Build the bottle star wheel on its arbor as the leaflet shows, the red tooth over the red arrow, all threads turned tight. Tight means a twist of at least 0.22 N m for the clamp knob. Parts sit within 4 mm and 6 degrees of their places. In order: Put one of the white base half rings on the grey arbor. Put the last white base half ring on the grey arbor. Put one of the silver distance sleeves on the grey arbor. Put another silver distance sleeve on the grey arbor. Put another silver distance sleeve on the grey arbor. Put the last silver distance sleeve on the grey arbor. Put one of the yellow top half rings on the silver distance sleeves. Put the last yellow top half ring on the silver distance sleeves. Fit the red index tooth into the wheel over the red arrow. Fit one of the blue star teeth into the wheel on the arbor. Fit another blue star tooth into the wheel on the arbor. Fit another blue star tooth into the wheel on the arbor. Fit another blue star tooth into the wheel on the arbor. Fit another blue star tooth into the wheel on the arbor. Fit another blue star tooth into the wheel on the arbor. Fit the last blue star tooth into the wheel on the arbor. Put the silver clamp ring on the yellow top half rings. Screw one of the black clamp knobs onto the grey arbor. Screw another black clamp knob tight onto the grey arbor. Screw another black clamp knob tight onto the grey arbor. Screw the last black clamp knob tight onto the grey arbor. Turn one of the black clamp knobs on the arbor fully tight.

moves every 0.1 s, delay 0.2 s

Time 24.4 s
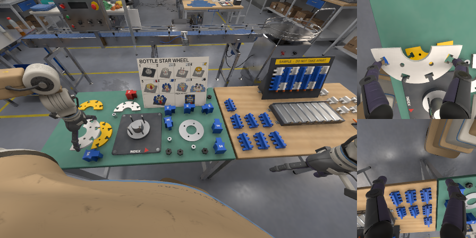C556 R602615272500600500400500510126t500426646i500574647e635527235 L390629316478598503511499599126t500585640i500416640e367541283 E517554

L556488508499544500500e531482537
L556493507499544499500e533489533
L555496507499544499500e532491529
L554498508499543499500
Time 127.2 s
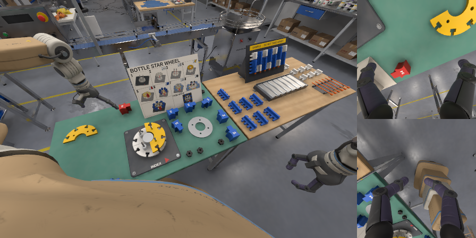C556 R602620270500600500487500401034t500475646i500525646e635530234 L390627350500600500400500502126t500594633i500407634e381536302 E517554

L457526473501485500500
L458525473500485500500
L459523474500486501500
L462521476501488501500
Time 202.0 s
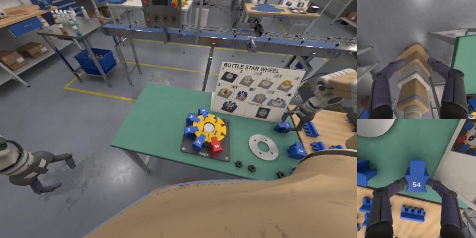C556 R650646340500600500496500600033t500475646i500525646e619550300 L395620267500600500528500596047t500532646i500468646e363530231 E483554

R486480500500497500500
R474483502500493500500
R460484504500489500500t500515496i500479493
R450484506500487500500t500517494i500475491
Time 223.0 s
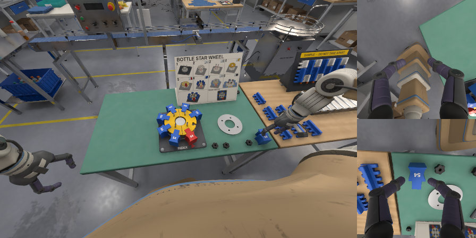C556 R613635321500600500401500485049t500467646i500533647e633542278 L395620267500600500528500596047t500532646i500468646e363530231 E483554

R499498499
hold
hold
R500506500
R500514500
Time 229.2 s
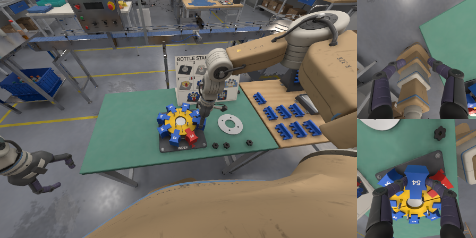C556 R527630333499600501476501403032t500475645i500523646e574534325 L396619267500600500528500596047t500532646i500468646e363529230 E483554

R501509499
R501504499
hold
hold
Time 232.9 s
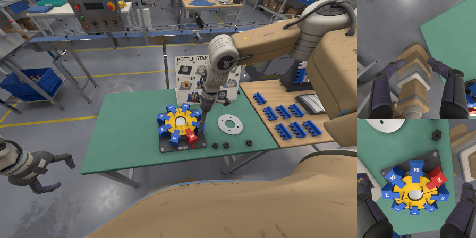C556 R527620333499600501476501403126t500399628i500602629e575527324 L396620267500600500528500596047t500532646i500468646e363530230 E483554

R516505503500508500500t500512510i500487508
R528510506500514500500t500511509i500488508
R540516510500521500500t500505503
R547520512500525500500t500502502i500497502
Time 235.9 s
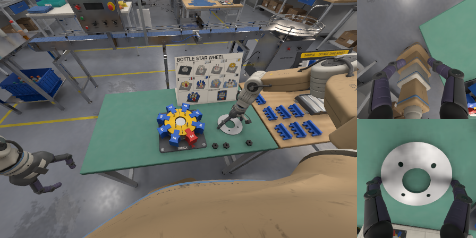C556 R576656348500600500407500463126t500418642i500582642e601550315 L396620267500600500528500596047t500532646i500468646e363530230 E483554

Rt500502501i500492504
Rt500510504i500479507
Rt500518506i500466509
Rt500521506i500465508
Rt500523507i500465508
Ri500465508
hold
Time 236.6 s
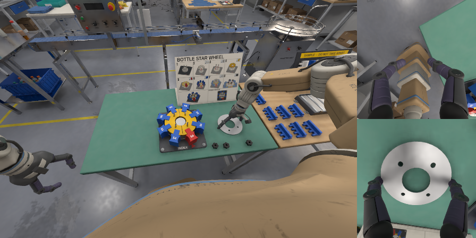C556 R576656349500600500407500463126t500421643i500578644e601550315 L396620267500600500528500596047t500532646i500468646e363530231 E483554

hold
R500492499
R499483499
R494476499501501500500
R487470497
R476462496500502500500e494482506
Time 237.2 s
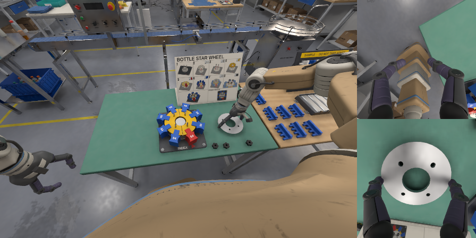C556 R576652348500600500407500463126t500421643i500578644e602548314 L396620267500600500528500596047t500532646i500468646e363530230 E483554

R466456496499503500500e487477508
R457456495499504500500
R453461494499504500500
R448469494500505500500
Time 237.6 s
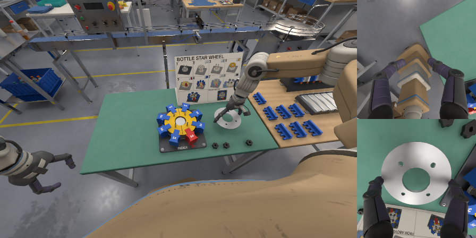C556 R564635347500600501406500466126t500421643i500578644e601540316 L396619266500600500528500596047t500532646i500468646e363529230 E483554

R443476494500505500500e456484516
R440484493499505500500e448485515
R439489493499505500500e444490512
R440494493500505500500e445494508
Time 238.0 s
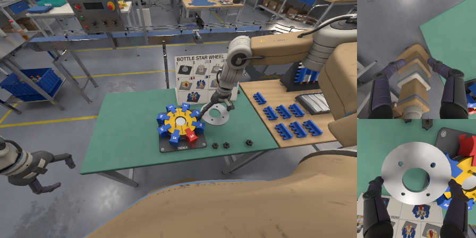C556 R541624345500600501404500473126t500421643i500578644e588533321 L396619266500600500528500596047t500532646i500468646e363529230 E483554

R440496493500505501500e442496503
R443497494500505501500
R447498494501505501500
R461503495501504501500
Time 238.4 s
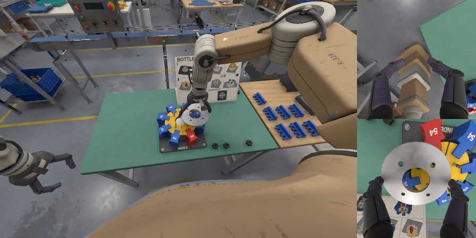C556 R515623342501600500402500481126t500421643i500578644e564530324 L396620266500600500528500596047t500532646i500468646e363529230 E483554

R479508497t500523507i500467508
R492506498
hold
R502498499500500500500
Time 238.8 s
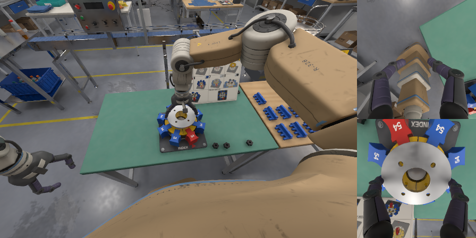C556 R500625340500600500401500486126t500421643i500578644e547533322 L396619266500600500528500596047t500532646i500468646e364529230 E483554

hold
R501498499
hold
R502501499
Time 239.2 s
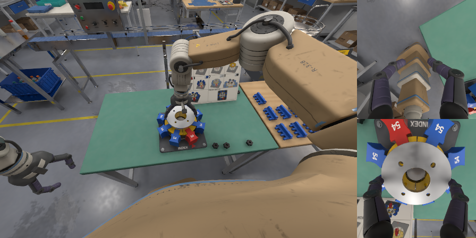C556 R500625340500600500401500486126t500421643i500578644e546533322 L396619266500600500528500596047t500532646i500468646e364529230 E483554

R502504499
R502505500
R502503500
R501502499
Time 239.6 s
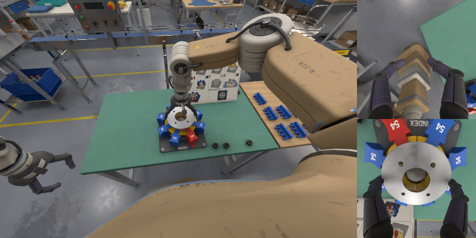C556 R500627340500600500401500486126t500421643i500578644e546534322 L396619266500600500528500596047t500532646i500468646e364529230 E483554

hold
hold
hold
hold
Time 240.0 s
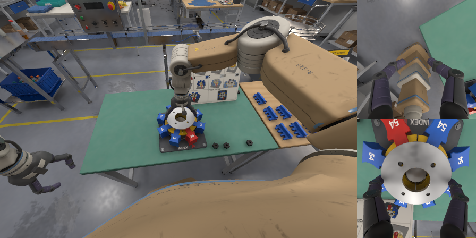C556 R500628340500600500401500486126t500421643i500578644e546535322 L396619266500600500528500596047t500532646i500468646e364529230 E483554

hold
R502498499
R503498499
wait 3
R502504499
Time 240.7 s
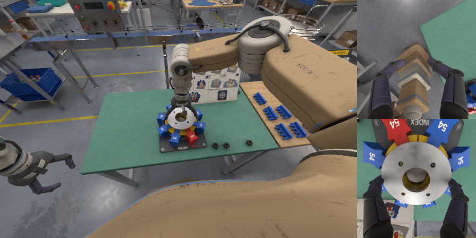C556 R501628340500600500401500486126t500421643i500578644e546535322 L396619266500600500528500596047t500532646i500468646e364529230 E483554

R501510499
R501510498
R501506499
hold
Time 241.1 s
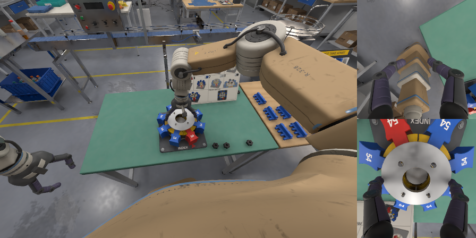C556 R501631340500600500401500486126t500421643i500578644e546537322 L396619266500600500528500596047t500532646i500468646e364529230 E483554

hold
hold
R502500499t500518506i500476507
Rt500506502i500492503
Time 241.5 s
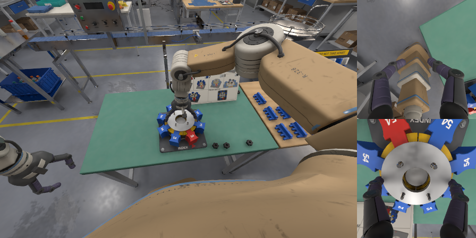C556 R501633340500600500401500486126t500421643i500578644e546538322 L396619266500600500528500596047t500532646i500468646e364529230 E483554

Rt500499499i500501499
Rt500497498i500503498
Rt500495497i500504497
Rt500490494i500508494
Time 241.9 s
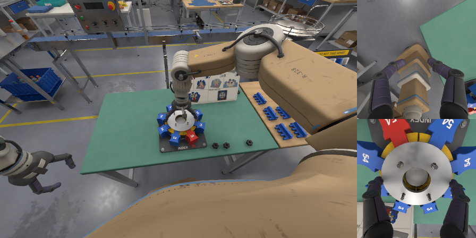C556 R501633340500600500401500486126t500419642i500581643e546539322 L396619266500600500528500596047t500532646i500468646e364529230 E483554

Rt500493495i500507495
Rt500497498i500504498
hold
Rt500501501i500499501
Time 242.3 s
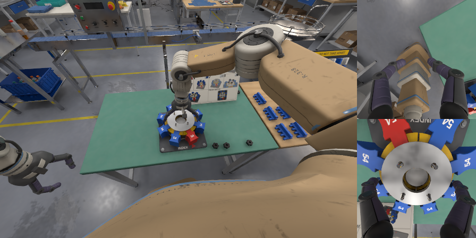C556 R501633340500600500401500486126t500411637i500587638e546539322 L396619266500600500528500596047t500532646i500468646e364529230 E483554

R501497499
R501490499
R501482498
R503478498500499500500
R505478497500495500500
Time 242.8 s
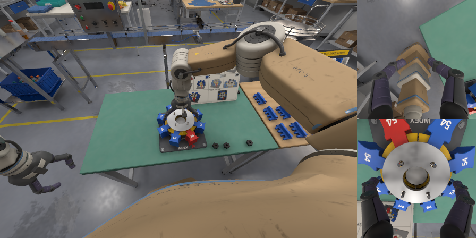C556 R501631340500600500401500486126t500412638i500587639e546538322 L396619266500600500528500596047t500532646i500468646e364529230 E483554

R512485493499485500500
R519493488499474500500t500507504i500494504e516487502
R526499484500466500500t500513508i500488508
R530501481500460500500i500488507
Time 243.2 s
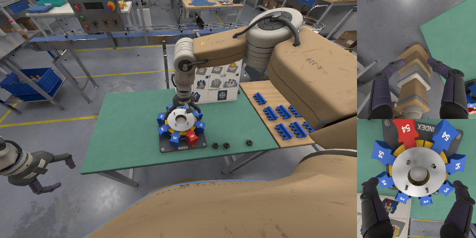C556 R505624338500600500406500465126t500413639i500586639e552531323 L396620266500600500528500596047t500532646i500468646e364529230 E483554

R531503481500458500500t500510504i500487505
R531504481499457500500t500508501i500486502
R531504481499457500500i500489501
R531504480500457499500t500503500i500488500e521492498
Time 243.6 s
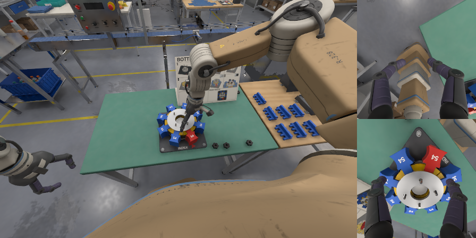C556 R516625331500600501438500422126t500427646i500572646e561528324 L396620267500600500528500596047t500532646i500468646e363530230 E483554

R531504480500458499500t500504500i500489500
R530504481499458500500t500510500i500489499
R530504481499457500500t500511500i500489500e527507497
R530504481500457500500t500510500i500488500e528511496
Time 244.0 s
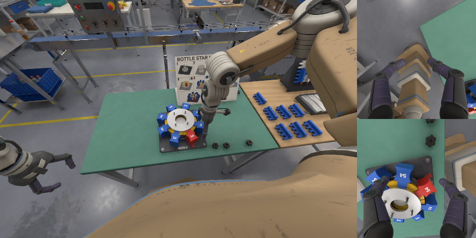C556 R529627323500600500498500400107t500433646i500557647e572525324 L396619266500600500528500596047t500532646i500468646e363530230 E483554

R530505481500458500500t500508500i500487500e531514495
R530506481500459500500t500507500i500488500
R525509485500467499500t500508500i500488500
R517514489500475499500t500508500i500488500e513516497
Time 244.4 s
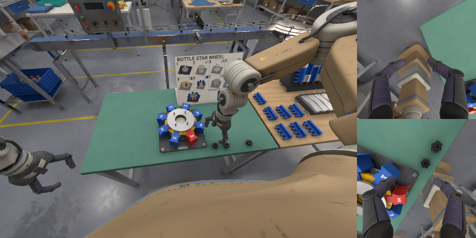C556 R542630315499600500558500418080t500446646i500543647e585529322 L396620267500600500528500596047t500532646i500468646e363530230 E483554

R509519494500487500500t500509500i500495500e508523499
R503523498500496500500t500509500i500495500e501522500
R501524499t500509500i500497500
R500520499t500512500
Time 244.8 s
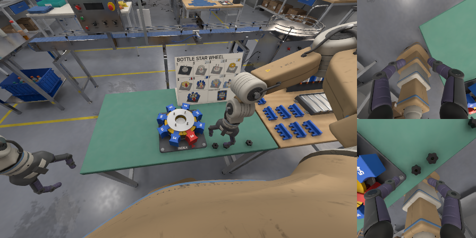C556 R548637312500600500580500439059t500456646i500532647e592536320 L396620267500600500528500596047t500532646i500468646e363530231 E483554

R501511499t500502500i500496500
R501503499t500507499i500486497
Rt500503499i500497499
Rt500512498i500488497
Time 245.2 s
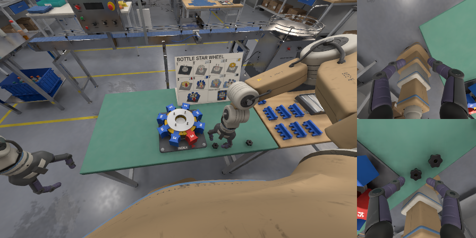C556 R548644312500600500580500440046t500466646i500529647e591542321 L396620267500600500528500596047t500532646i500468646e363530230 E483554

Rt500502501i500507502
hold
Ri500509502
R499499499
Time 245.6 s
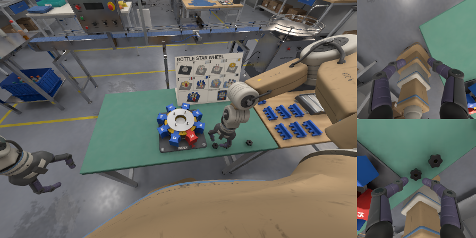C556 R548644312500600500580500439033t500473645i500523646e591542321 L396620267500600500528500596047t500532646i500468646e363530230 E483554

hold
hold
hold
R501508499
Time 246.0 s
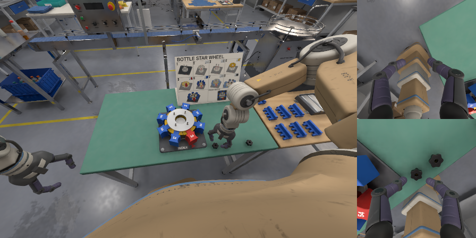C556 R548644312500600500580500439041t500471646i500529647e590542321 L396620267500600500528500596047t500532646i500468646e363530231 E483554

R501517499
R501519499
R501515500t500507500i500493500
R500509499t500505500i500496500
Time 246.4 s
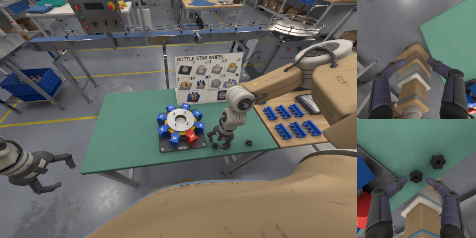C556 R548649312500600500580499439042t500471646i500529647e590545321 L396620267500600500528500596047t500532646i500468646e363530231 E483554

R500503499t500508498i500489497
Rt500505500i500495500
Rt500505500i500495500
Rt500508498i500489497
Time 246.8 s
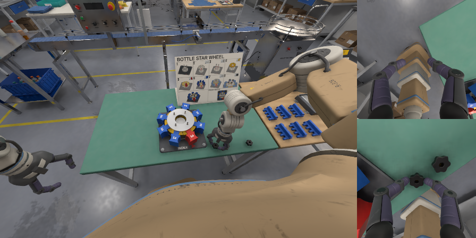C556 R548653312500600500580500439029t500477646i500523646e589549321 L396620267500600500528500596047t500532646i500468646e363530230 E483554

Rt500516493i500476490
Rt500523489i500466483
hold
Rt500523490i500466483
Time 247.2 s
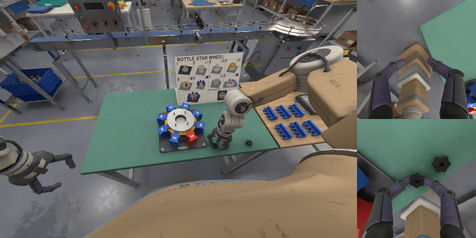C556 R548653312500600500580500439026t500479646i500522646e589549321 L396620267500600500528500596047t500532646i500468646e363530230 E483554

hold
R501498499
R501491499
R500482499
R500478499
R500477499500499500500
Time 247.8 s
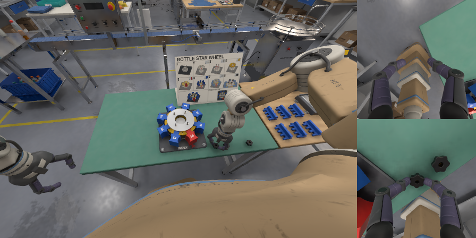C556 R548651312500600500580500439025t500480645i500522646e589548321 L396620267500600500528500596047t500532646i500468646e363530230 E483554

R500477500500498500500
R496477501500495500500
R485476504500484500500
R474474508500472499500e473478509
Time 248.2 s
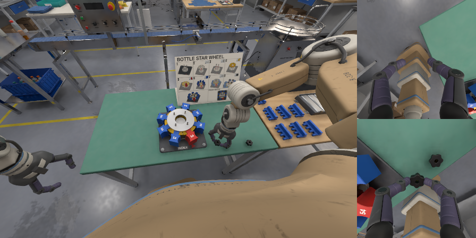C556 R548642312500600500580500441025t500480645i500522646e591542320 L396620267500600500528500596047t500532646i500468646e363530231 E483554

R466473512500463499500e464476509
R461473513500458500500e464478507
R460476513499456500500e462481504
R461479513500457500500
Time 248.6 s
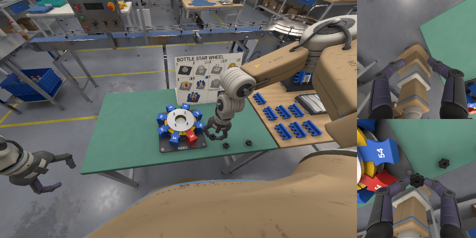C556 R538632316500600500596500474025t500480645i500522646e582533323 L396620267500600500528500596047t500532646i500468646e363530231 E483554

R460483514500457500500
R461486513500457501500
R461491513500457501500
R461494514500456501500
